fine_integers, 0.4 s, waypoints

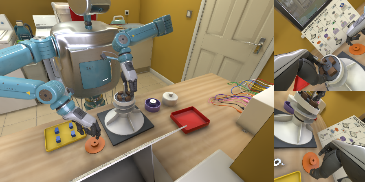R 532 -198 860, 0 -1 -100, 79 61 0, 34, tips 15 14 125, 15 83 125, 6 44 74. L 499 15 973, 0 0 -100, -100 7 0, 17, tips 15 -24 124, 15 -69 125, 6 -44 74. Base. Camera 932 -271 1328, -66 51 -56, 58 81 4
53163,-19769,85987,13824,28154,-93,3393,1517,1437,12469,1524,8294,12540,601,4365,7442,49916,1457,97273,21400,-22959,-4,1716,1521,-2421,12448,1545,-6912,12539,603,-4363,7448,0,0,0

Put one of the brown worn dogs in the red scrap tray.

51128,-20996,85722,4343,31110,-150,2108,1521,2536,12374,1525,6876,12454,602,4362,7239,49900,1413,97079,21391,-22955,-9,729,1528,-2965,12450,1555,-6080,12549,597,-4362,7478,5,-2,0
